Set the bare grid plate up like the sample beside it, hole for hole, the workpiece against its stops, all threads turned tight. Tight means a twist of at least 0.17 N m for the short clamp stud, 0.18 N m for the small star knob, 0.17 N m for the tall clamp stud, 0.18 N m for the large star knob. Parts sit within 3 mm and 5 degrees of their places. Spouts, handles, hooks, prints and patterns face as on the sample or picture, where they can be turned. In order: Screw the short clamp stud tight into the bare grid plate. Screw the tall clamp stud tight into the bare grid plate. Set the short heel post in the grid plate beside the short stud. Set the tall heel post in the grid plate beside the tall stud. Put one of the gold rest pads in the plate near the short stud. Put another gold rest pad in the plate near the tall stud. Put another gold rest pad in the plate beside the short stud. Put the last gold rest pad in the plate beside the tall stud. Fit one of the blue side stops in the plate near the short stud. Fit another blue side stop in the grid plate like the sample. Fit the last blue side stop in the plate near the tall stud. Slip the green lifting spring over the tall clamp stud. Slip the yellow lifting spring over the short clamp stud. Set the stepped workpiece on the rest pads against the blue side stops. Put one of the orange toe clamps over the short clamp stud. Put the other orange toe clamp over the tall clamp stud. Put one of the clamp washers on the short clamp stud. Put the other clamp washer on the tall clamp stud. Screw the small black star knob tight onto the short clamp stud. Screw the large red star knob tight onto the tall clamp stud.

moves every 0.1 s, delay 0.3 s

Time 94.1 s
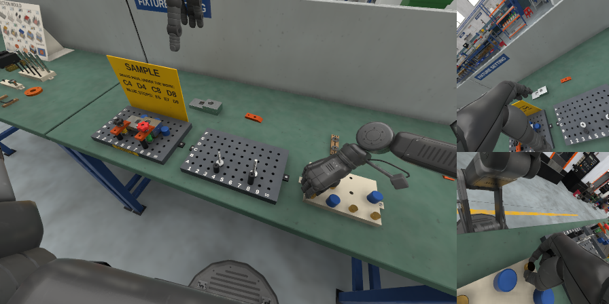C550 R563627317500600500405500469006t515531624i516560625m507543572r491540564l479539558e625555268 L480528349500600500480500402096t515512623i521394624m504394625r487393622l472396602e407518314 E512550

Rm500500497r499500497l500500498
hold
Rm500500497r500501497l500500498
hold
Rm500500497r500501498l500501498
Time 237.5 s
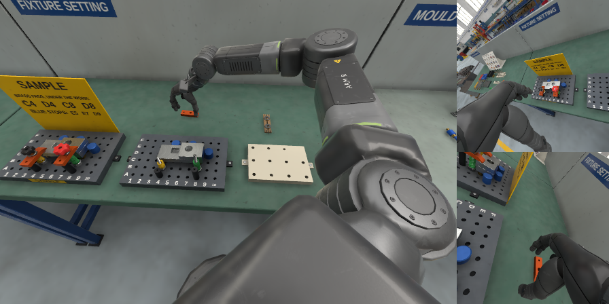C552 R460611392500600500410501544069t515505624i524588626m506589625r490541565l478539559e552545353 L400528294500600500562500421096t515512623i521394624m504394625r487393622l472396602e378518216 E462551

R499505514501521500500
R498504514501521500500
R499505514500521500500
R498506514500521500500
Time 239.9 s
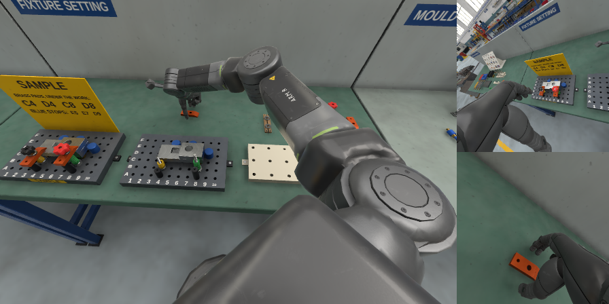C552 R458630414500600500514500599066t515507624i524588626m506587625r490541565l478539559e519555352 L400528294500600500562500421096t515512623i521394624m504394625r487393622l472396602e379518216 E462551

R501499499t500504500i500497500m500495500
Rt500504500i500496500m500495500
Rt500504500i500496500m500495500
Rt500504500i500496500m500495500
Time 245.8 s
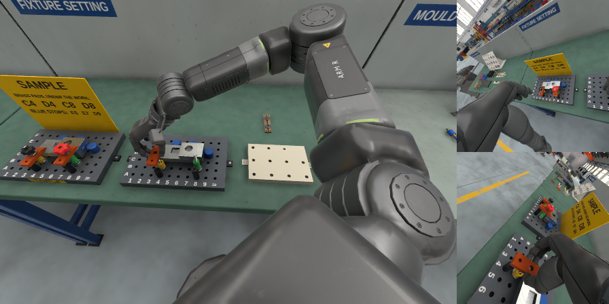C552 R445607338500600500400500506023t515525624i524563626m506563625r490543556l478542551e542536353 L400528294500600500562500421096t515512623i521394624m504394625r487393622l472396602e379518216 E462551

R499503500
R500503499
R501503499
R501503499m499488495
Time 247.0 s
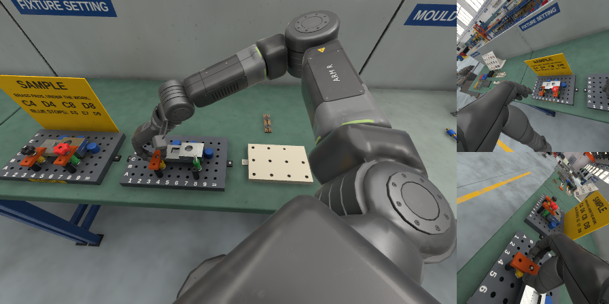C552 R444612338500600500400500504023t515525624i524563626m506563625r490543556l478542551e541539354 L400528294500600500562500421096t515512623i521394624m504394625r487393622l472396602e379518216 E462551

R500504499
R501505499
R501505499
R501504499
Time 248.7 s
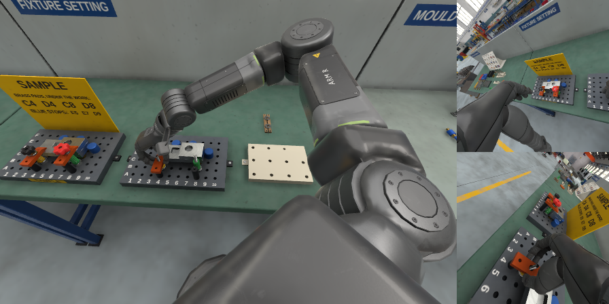C552 R444617338500600500400500504027t515523624i524565626m506565625r490543556l478542551e540542354 L400528294500600500562500421096t515512623i521394624m504394625r487393622l472396602e379518216 E462551

R500495499r500499506
R500486499500501500500t500501500l501498504
R504476501500505500500r500499505e506485498
R513468503499512500500r500500502l501499503
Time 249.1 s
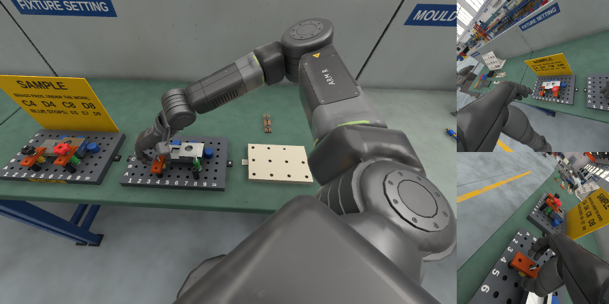C552 R444617338500600500400500504044t515516624i524575626m506575625r490541559l478541554e540542354 L400528294500600500562500421096t515512623i521394624m504394625r487393622l472396602e379518216 E462551

R523466507500517500500r500500502
R533470510500520500500l500500502
R540476513500521500500
R544483513500521500500
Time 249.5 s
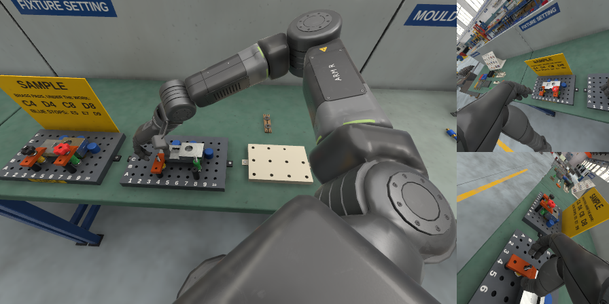C552 R446610338500600500401500511045t515517624i524577626m506576625r490540565l479539558e543538354 L400528294500600500562500421096t515512623i521394624m504394625r487393622l472396602e379518216 E462551

R546488514500521500500e543499489
R546491514500520500500
R546493514500520499500
R546495514500520499500
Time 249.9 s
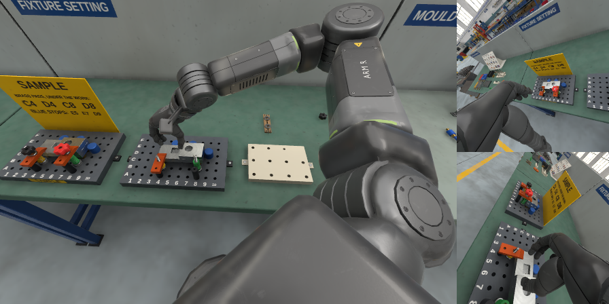C552 R460600343500600500407500538045t515517624i524577626m506576625r490540566l478539560e559535351 L400528294500600500562500421096t515512623i521394624m504394625r487393622l472396602e378518216 E462551

R546496514500521499500
R546498514500521499500
R546499514500521500500
R545499514500520500500
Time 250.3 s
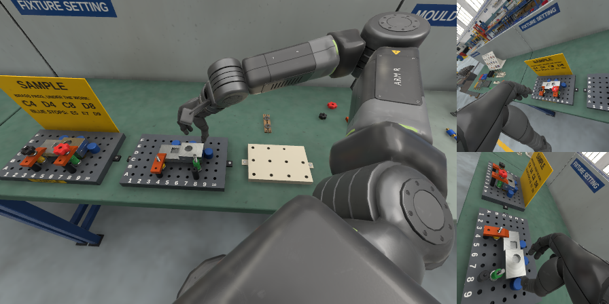C552 R478597349499600500421500562045t515517624i524577626m506576625r490540566l478539560e575537346 L400528294500600500562500421096t515512623i521394624m504394625r487393622l472396602e378518216 E462551

R545500514500520499500
R545501514500520499500
R545502514500521499500
R545502514500521499500
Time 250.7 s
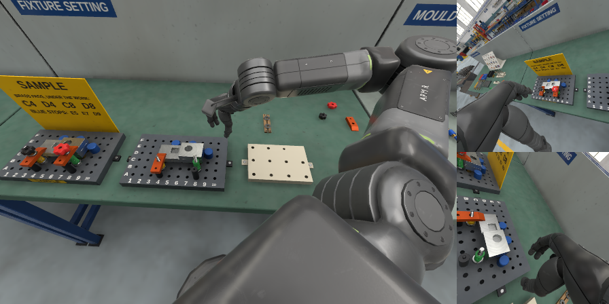C552 R496597355499600500442500581045t515517624i524577626m506576625r490540566l478539560e590544337 L400528294500600500562500421096t515512623i521394624m504394625r487393622l472396602e378518216 E462551

R545502514500521499500
R546503515500521500500
R546504515500521500500e519519472
R545504514500521499500
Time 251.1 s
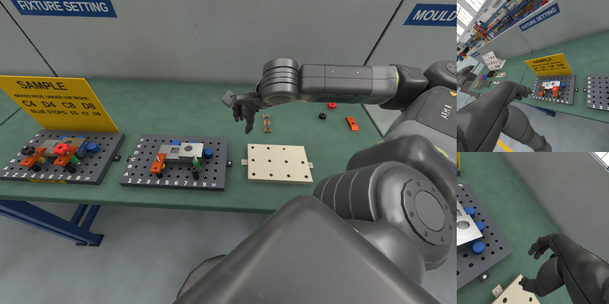C551 R514598361500600500467500594045t515517624i524577626m506576625r490540566l478539560e601550327 L400528294500600500562500421096t515512623i521394624m504394625r487393622l472396602e378518216 E462551

R544504514500520499500
R545505514500520499500
R545506514500521499500
R544506514500521499500e509509482
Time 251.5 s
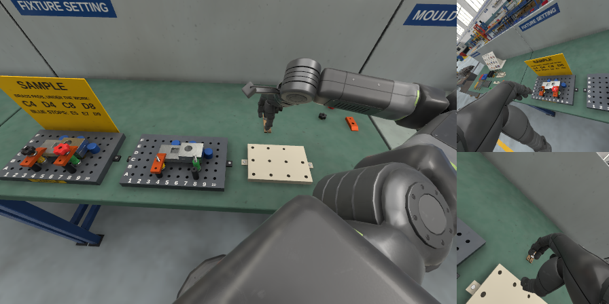C551 R532600367499600500494500600045t515517624i524577626m506576625r490540566l478539560e609557317 L400528294500600500562500421096t515512623i521394624m504394625r487393622l472396602e378518216 E462551

R544506515500521499500e506511485
R544506515501520500500
R544506515501521500500
R545507514500521499500
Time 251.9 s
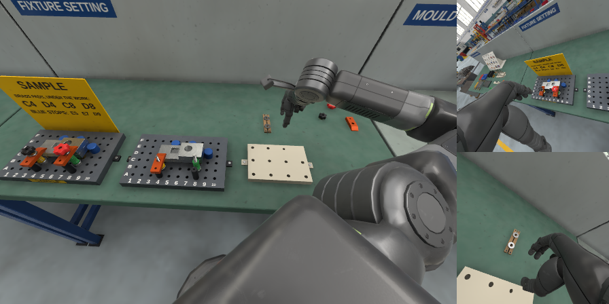C551 R550602372500600499522501597045t515517624i524577626m506576625r490540566l478539560e613561309 L400528294500600500562500421096t515512623i521394624m504394625r487393622l472396602e378518216 E462551

R544507514500521499500
R544507514500521499500e501504496
R544508514500521500500
R543508514500520500500
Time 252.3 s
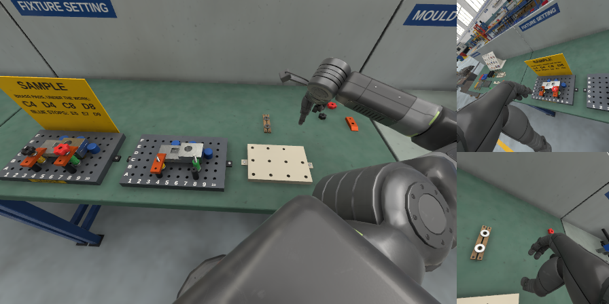C551 R567605378499600500549501587045t515517624i524577626m506576625r490540566l478539560e615564304 L400528294500600500562500421096t515512623i521394624m504394625r487393622l472396602e378518216 E462551

R543509514500520499500
R543509515500521499500
R544510515500521499500e497499508
R543510514501520499500
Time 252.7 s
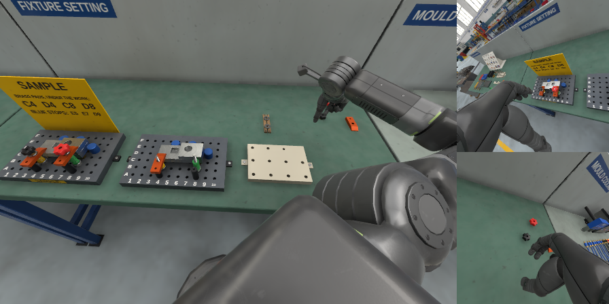C551 R583608383499600499569501573045t515517624i524577626m506576625r490540566l478539560e615565302 L400528294500600500562500421096t515512623i521394624m504394625r487393622l472396602e378518216 E462551

R543511514501520499500
R543512514500521499500
R543513514500521500500
R542514513500521500500
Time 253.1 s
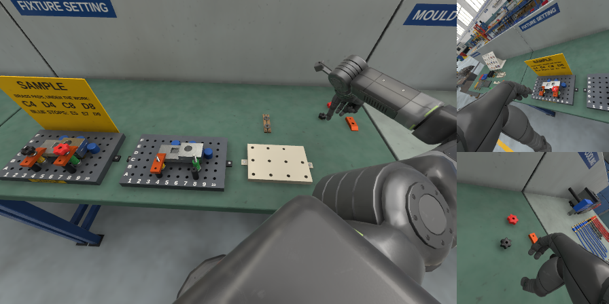C552 R603613389499600499588501548045t515517624i524577626m506576625r490540566l478539560e614564305 L400528294500600500562500421096t515512623i521394624m504394625r487393622l472396602e378518216 E462551

R540516513501520499500
R538518512500520499500
R532519510500517499500
R520516507501512499500
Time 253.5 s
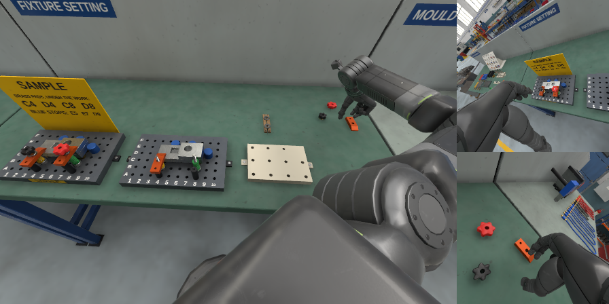C552 R620619395499600499598501522045t515517624i524577626m506576625r490540566l478539560e611560312 L400528294500600500562500421096t515512623i521394624m504394625r487393622l472396602e378518216 E462551

R508512503501506499500
R501506500
R500501499500501500500
hold
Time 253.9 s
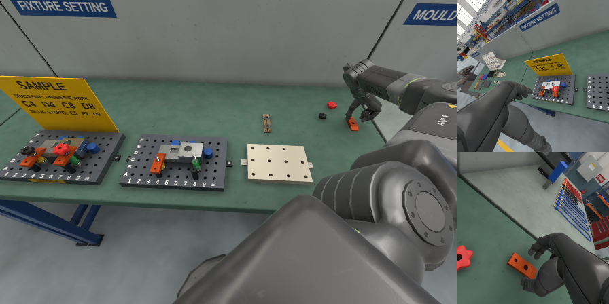C552 R633626399500600500600500499045t515517624i524577626m506576625r490540566l478539560e604554323 L400528294500600500562500421096t515512623i521394624m504394625r487393622l472396602e378518215 E462551

hold
hold
hold
R498499499
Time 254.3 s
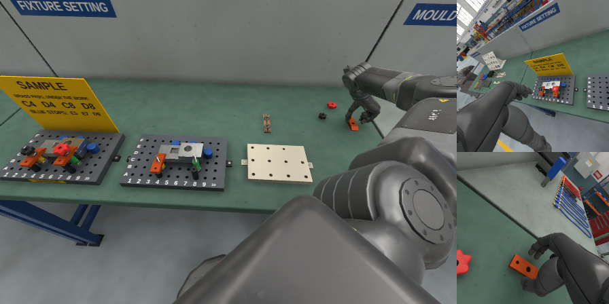C552 R633628399500600500600500496045t515517624i524577626m506576625r490540566l478539560e602553325 L400528294500600500562500421096t515512623i521394624m504394625r487393622l472396602e378518216 E462551

R497499499
hold
hold
hold
R499503498t500505500i500495500m500496500
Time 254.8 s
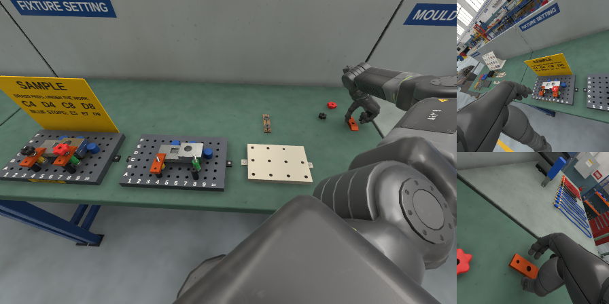C552 R633629399500600500600500496045t515517624i524577626m506576625r490540566l478539560e602553325 L400528294500600500562500421096t515512623i521394624m504394625r487393622l472396602e378518216 E462551

R500507498m500495500
R500508498t500505500i500494500
R500505499t500504500i500494500m500495500
R499502499t500504500i500494500m500495500
Rt500504500i500494500m500495500
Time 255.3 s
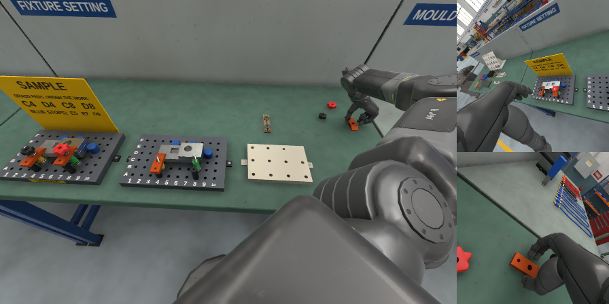C552 R633631399500600500600500496037t515521624i524573626m506573625r490540566l478539560e602553326 L400528294500600500562500421096t515512623i521394624m504394625r487393622l472396602e378518216 E462551

Rt500504500i500494500m500495500
Rt500505500i500494500m500495500
Rt499500500i499499500m500495500
Rt500506499i499496499m500499499
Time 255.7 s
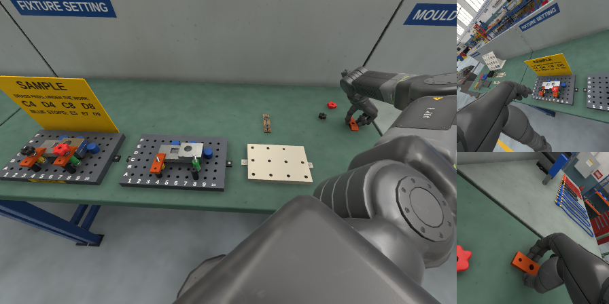C552 R633632399500600500600500496027t515525625i524566626m506567625r490540566l478539560e601553326 L400528294500600500562500421096t515512623i521394624m504394625r487393622l472396602e378518216 E462551

Rt501515496i499493497m500496497r500500498l501500498
Rt502523493i499489496m500493496r500500497
Rt502523492i498489496m500491496l501500497
Rt503522493i498488497m499490497r500500497l501500497
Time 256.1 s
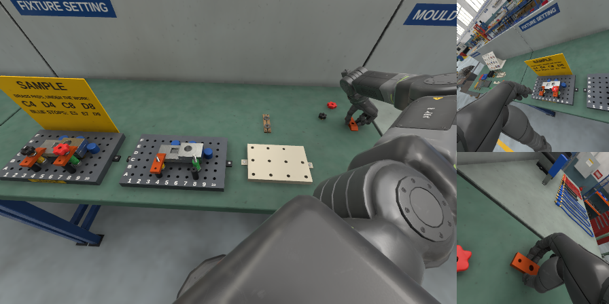C552 R633632399500600500600500496025t515525625i524564626m506565625r490540566l478539560e601553326 L400528294500600500562500421096t515512623i521394624m504394625r487393622l472396602e378518216 E462551

Rr500500497
Rl501500498
Rr500500497l500500498
hold
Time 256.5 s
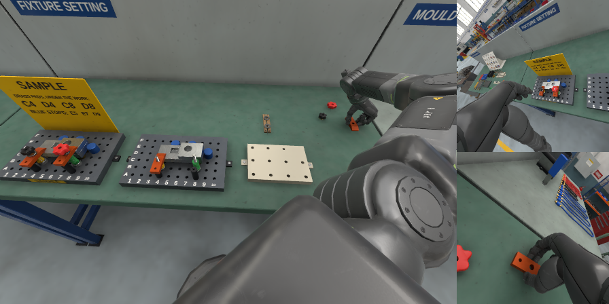C552 R633632399500600500600500496023t515527624i524564626m506565625r490540562l479539556e601553326 L400528294500600500562500421096t515512623i521394624m504394625r487393622l472396602e378518216 E462551

Ri498488496r500501497l500500498
R499494499500499500500
R499486499500497500500m500491496r500501498l500501498
R495479498500493500500e514505483
R489475495500487500500e519506475
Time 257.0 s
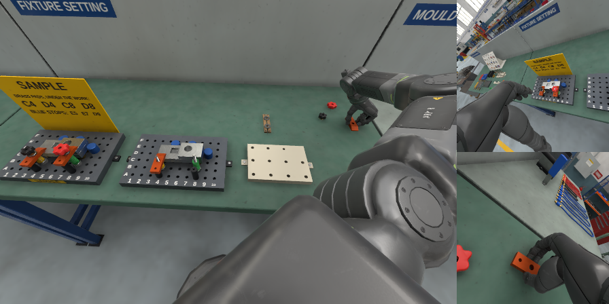C552 R633632399500600500600500496023t515527624i524564626m506565625r490541559l479539553e601553326 L400528294500600500562500421096t515512623i521394624m504394625r487393622l472396602e378518216 E462551

R483475492500482500500r499501499l500501499
R479478490500480500500
R475481490501479500500
R474484490501479500500r500501499l500501499
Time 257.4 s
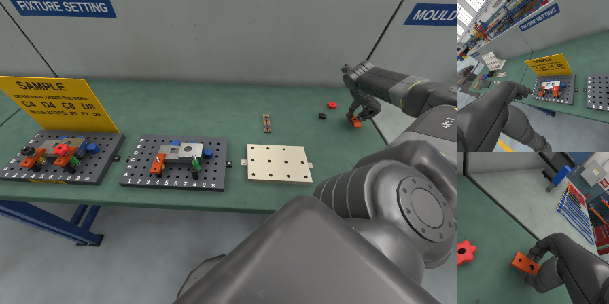C552 R630625398500600499600500509023t515527624i524564626m506564625r490541557l478540552e606555320 L400528294500600500562500421096t515512623i521394624m504394625r487393622l472396602e377518215 E462551

R473486490500479500500
R472487489500479500500
R472488489500479500500
R472489488500480500500
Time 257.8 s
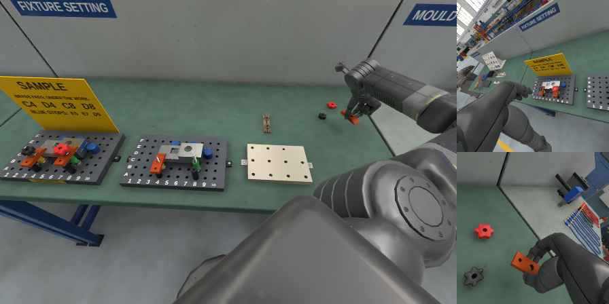C551 R621618394500600500593500536023t515527624i524564626m506564625r490542556l478542551e613558309 L400528294500600500562500421096t515512623i521394624m504394625r487393622l472396602e377518216 E462551

R472489489500480500500e505506484
R472490489500480500500
R472490489500479501500
R471491489500479501500
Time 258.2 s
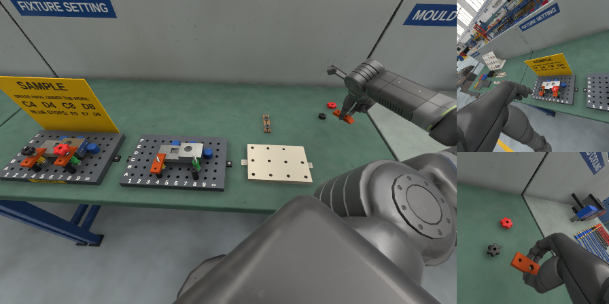C551 R611614390500600500579499561023t515527624i524564626m506564625r490543556l478542551e616560301 L400528294500600500562500421096t515512623i521394624m504394625r487393622l472396602e377518216 E462551

R471491489499480500500
R471491489500480500500
R472492489500480500500e502504489
R471492489500480501500
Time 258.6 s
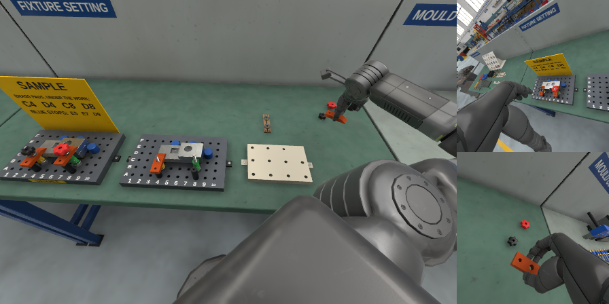C551 R600611386500600501559500581023t515527624i524564626m506564625r490543556l478542551e618561294 L400528294500600500562500421096t515512623i521394624m504394625r487393622l472396602e378518216 E462551

R471493489500479500500
R471493488500479500500
R471493489500479500500
R471493489500480500500
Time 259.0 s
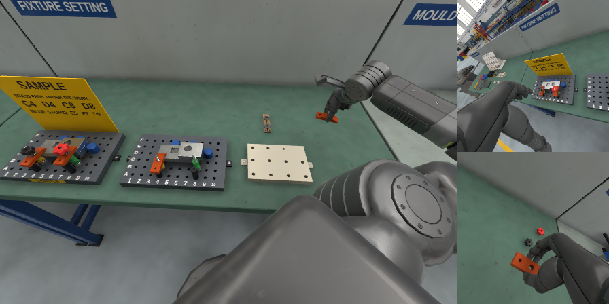C551 R589608382500600500536500593023t515527624i524564626m506564625r490543556l478542551e619562290 L400528294500600500562500421096t515512623i521394624m504394625r487393622l472396602e378518216 E462551

R470493489499480500500e501501497
R471493489500480500500e500502498
R471493489500480501500e499502500
R471494489500479501500
